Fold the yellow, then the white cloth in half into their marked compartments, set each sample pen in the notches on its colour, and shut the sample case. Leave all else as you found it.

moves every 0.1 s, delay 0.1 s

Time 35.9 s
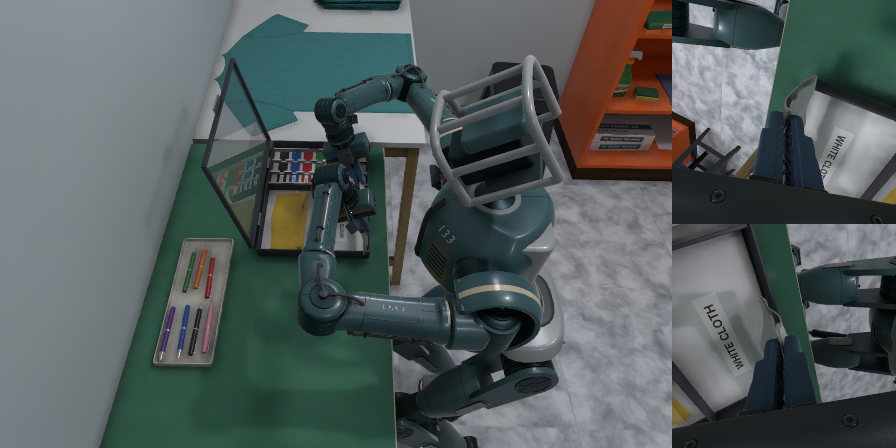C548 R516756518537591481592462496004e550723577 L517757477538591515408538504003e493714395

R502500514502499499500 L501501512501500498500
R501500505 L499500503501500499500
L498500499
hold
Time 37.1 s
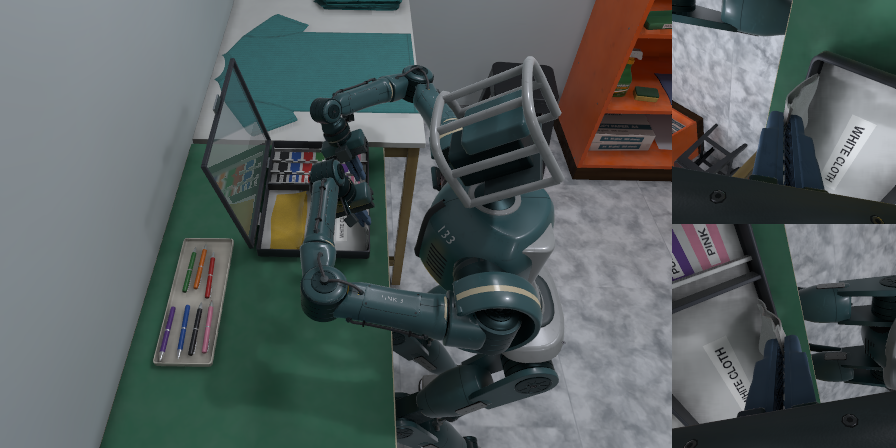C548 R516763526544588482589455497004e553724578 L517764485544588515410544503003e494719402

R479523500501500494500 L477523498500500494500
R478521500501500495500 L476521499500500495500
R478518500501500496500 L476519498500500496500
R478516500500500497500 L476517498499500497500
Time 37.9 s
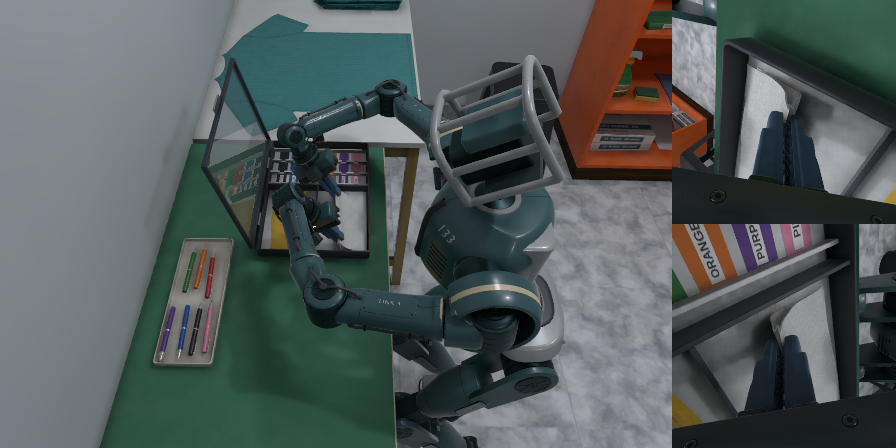C548 R499779526555582481583444497004e536731570 L501780486555582515417556502003e495731407

L493504498
hold
R500500500
hold
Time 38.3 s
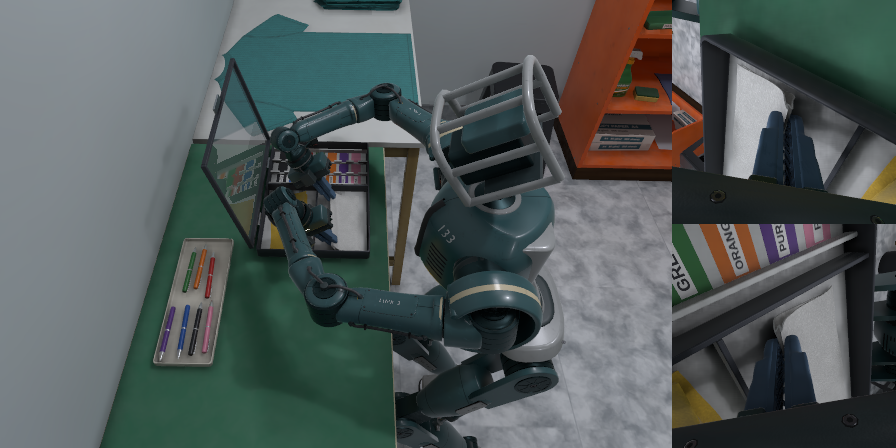C548 R497780526556581482582443497004e533732569 L497782485556581515418557503003e496732408

R500501500500500500511 L499501499500500500511
hold
R500500500 L500500500
hold
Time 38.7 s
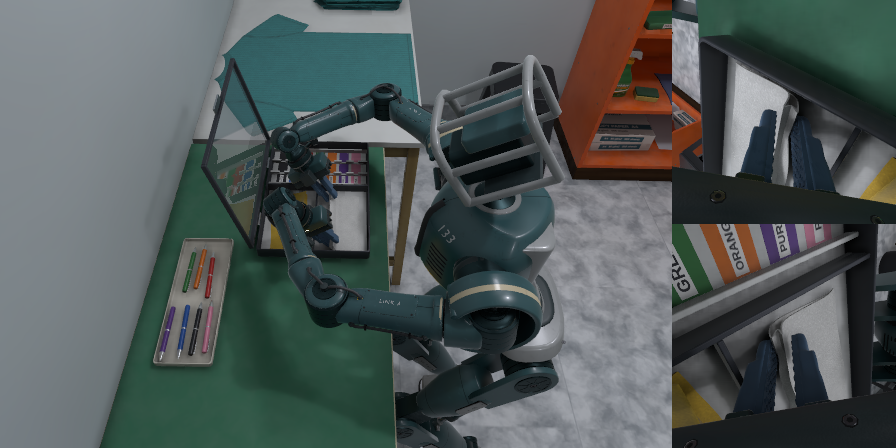C548 R497781526556581482582443497015e533732569 L497782485556581515417556503014e495732408

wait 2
R496496500 L497496500
R493491500500500501500e495493498 L493490501
R488484501499499502500e492485497 L488482501500500502500
R485478502499499503500e492480497 L486477500500500504500
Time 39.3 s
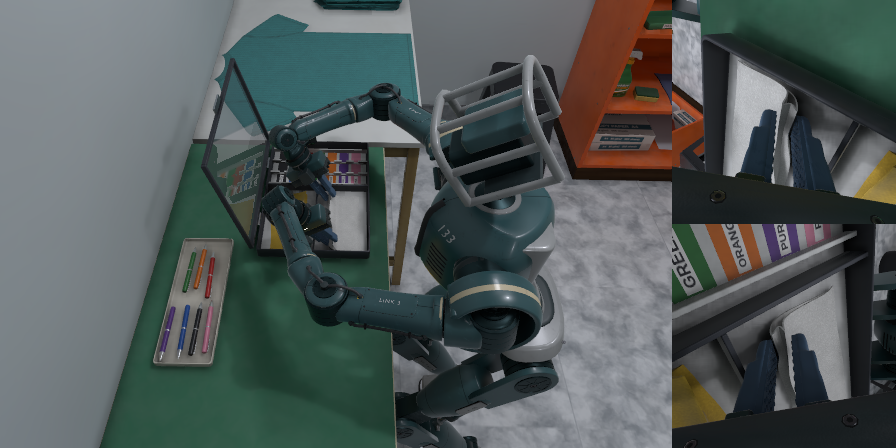C548 R495779526555581482582443497015e532731568 L496780485556581515418557502014e495731409

R484473502500500509500e499479501 L483474497500499508500
R487471504501500514515e509481507 L480475492499496512503
R494473511502500517500 L472483478497488512500
R500476518503500518500 L464494463495480510500e493484459
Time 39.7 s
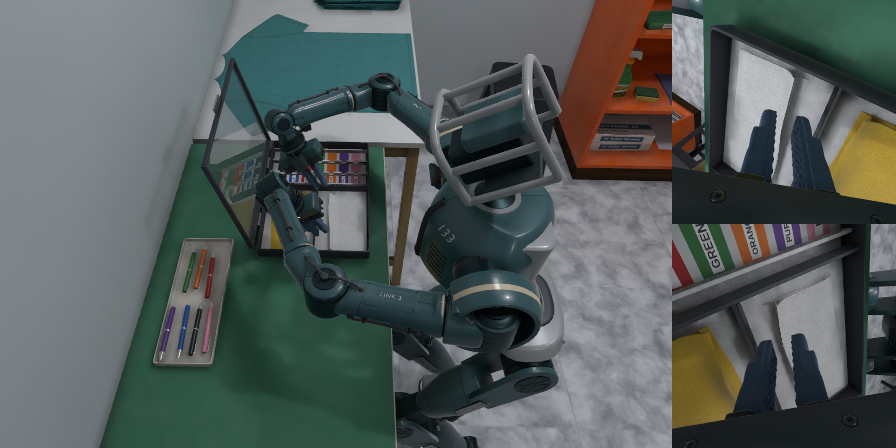C548 R489768527545587482589454497016e532723569 L489770484546587516412547500015e494723407

R504477523504500518500 L456500452494474508500
R506477526504500518500 L454502448493472507500
R506477527504500518500 L453504447493471506500
R506478526505500518500 L454504448494472506500e503492462
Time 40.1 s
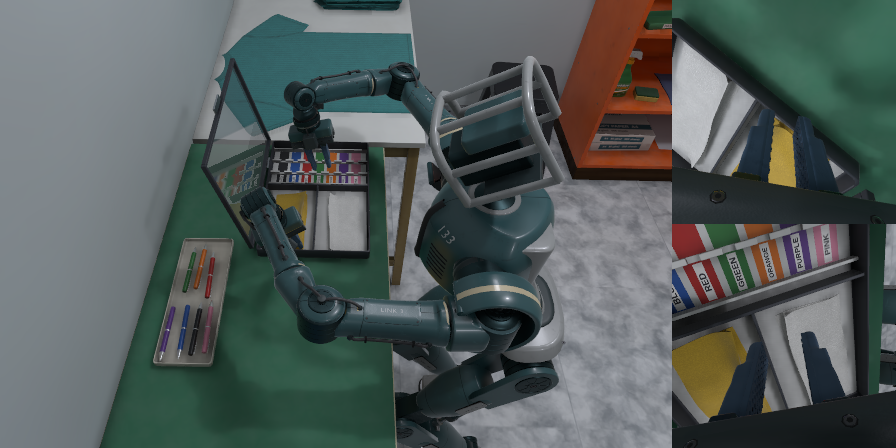C548 R491758536521597487598479495030e545720576 L472769466528594521412534466017e492718389

R507477526505500518500 L453504446494471506500e504491466
R507477526504499518500 L453503446493471507500e505491472
R506477527504499518500 L453504445493471507500e505495476
R506477527505500518500 L454503447494472506500e504495483
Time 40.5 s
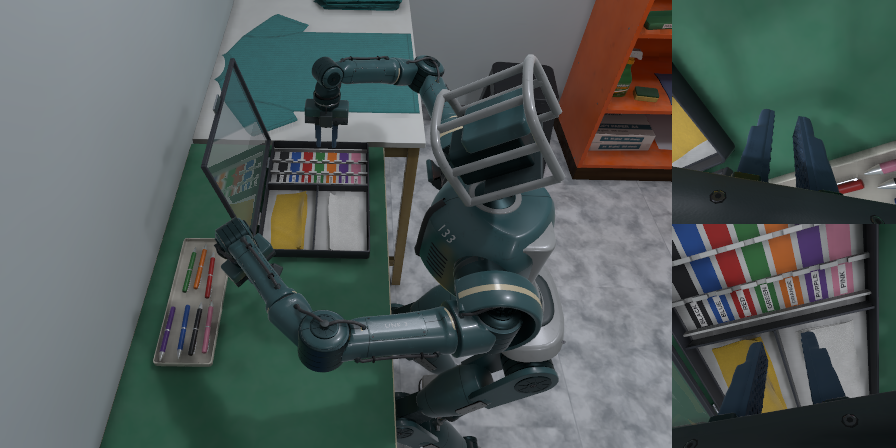C548 R493749547494600493600506495030e561718580 L452770443511597520432522430017e494715374

R506476526505500518500 L454503445493472506500
R506478525504500517500 L454502445493471507500
R505482519503500513500 L455502447494472507500
R504488513502500509500 L457503448494473507500
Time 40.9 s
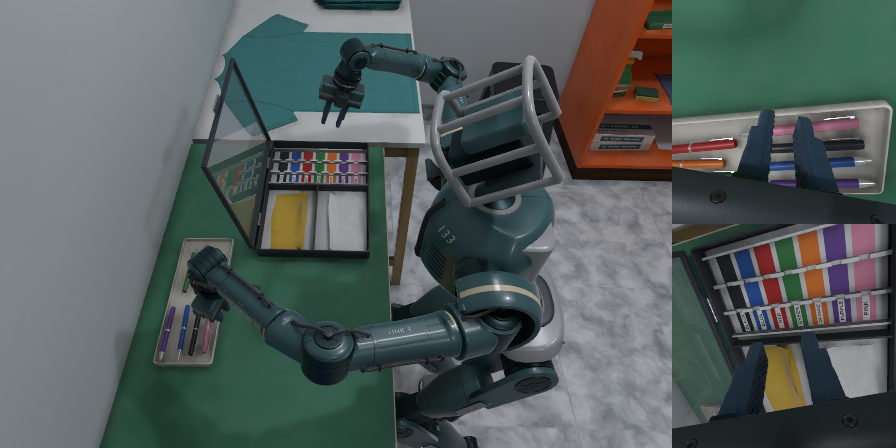C548 R496739558468595500595532497030e576720581 L433772420495599511465509407017e495713369

R501494506 L466503458495479505500
L478501473496486503500
L489500488498493502500
hold
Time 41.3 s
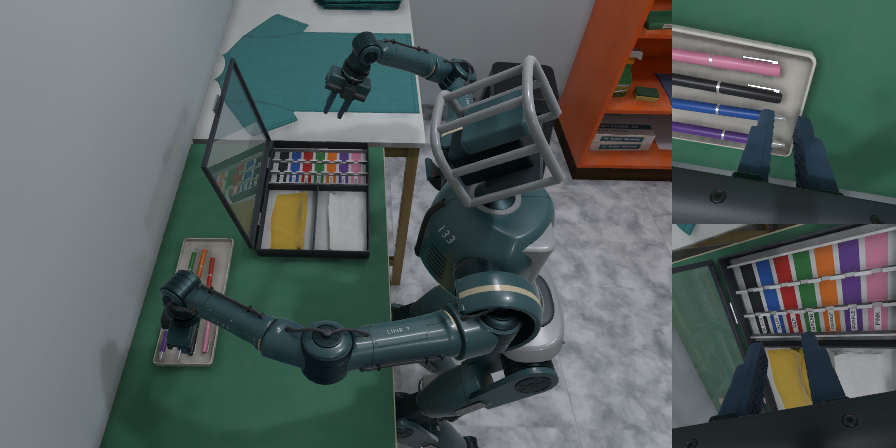C548 R497736561461592501592539497030e581721581 L419773402486599501497500400017e495715371

hold
R500500500
L500501500
L501504498
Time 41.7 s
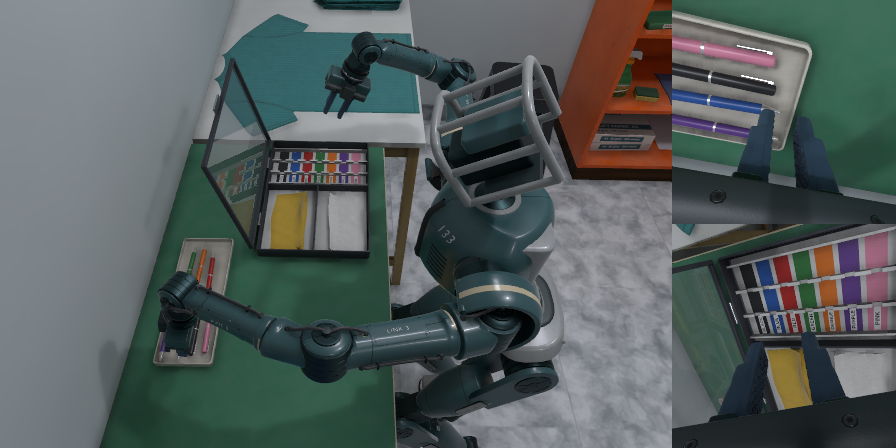C548 R497736561461592501592539497030e581721581 L418773402485599500497500400017e495715371

L504509496
L507515494e502501489
L508519493
L505518494
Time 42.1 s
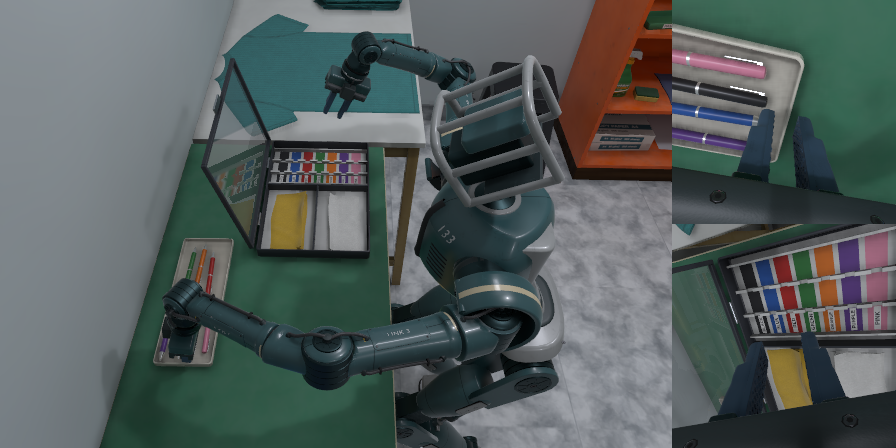C548 R497736561461592501592539497030e581721581 L420777400485599500497500400017e495715368

L503518497
L501513499
L500508500
L500504500
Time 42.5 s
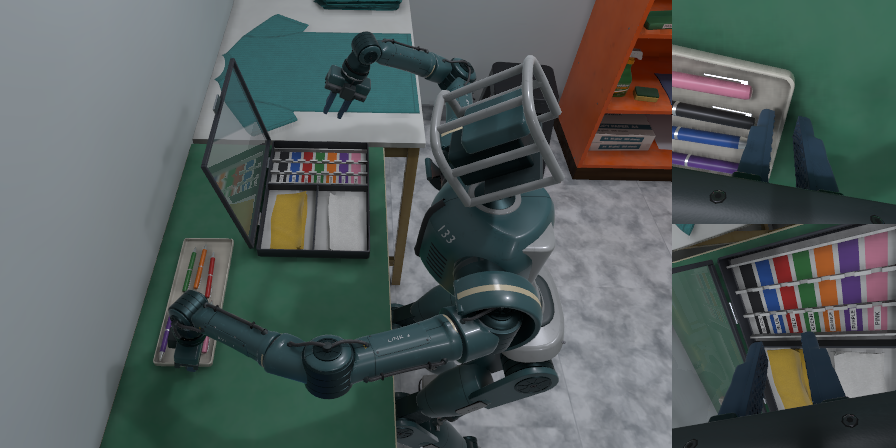C548 R497736561461592501592539497030e581721581 L421784398485599500497500400017e496718365

hold
hold
hold
L500499500500500500482
hold
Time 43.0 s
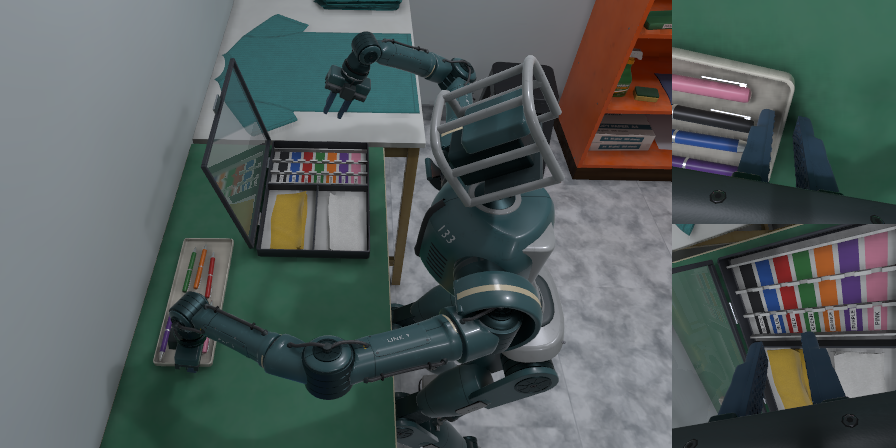C548 R497736561461592501592539497030e581721581 L421784398485599500497500400017e496719365

hold
hold
hold
hold
L501500494
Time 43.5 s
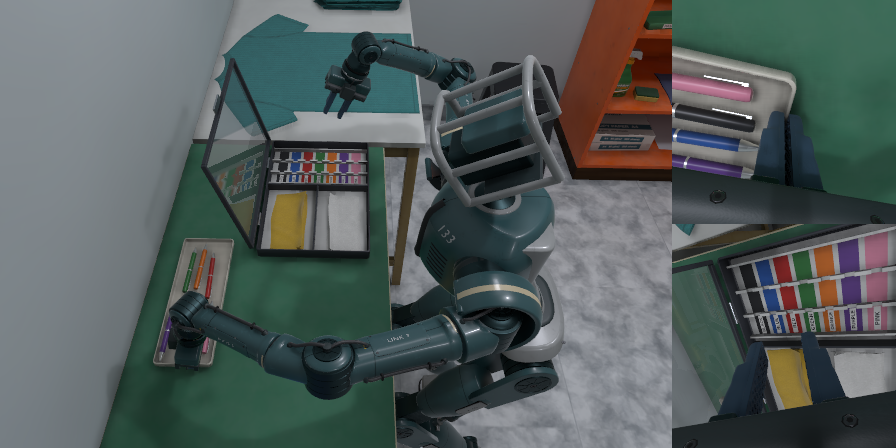C548 R497736561461592501592539497030e581721581 L421784398485599500498500400002e496719365

L503500486
L507500475
L511500468
L516499467
